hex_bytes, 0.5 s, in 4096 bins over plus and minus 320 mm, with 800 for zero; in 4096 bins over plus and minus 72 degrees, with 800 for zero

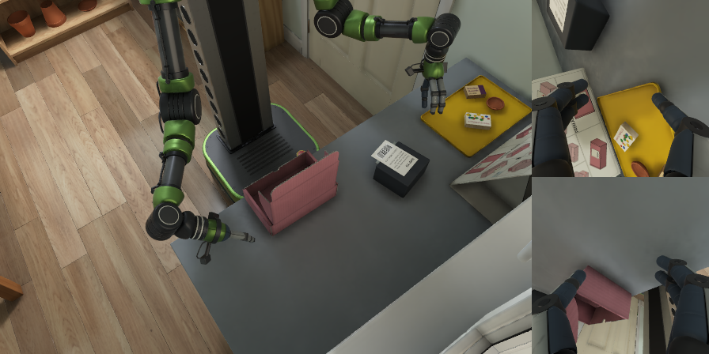R -193 1060 441, 28 93 21, -95 24 21, 98, tips 0 -58 146, 12 57 147, -12 57 147. L 429 1041 856, 0 76 -65, -4 65 76, 89, tips 0 54 145, 12 -52 147, -12 -53 146. Base. Camera 1845, -8 86 51, 100 9 0

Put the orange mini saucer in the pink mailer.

7FD7FD80080080080037680080080080080080080080080050C8E477F64C9D5B8E4AD800800800800800800800800800800800800
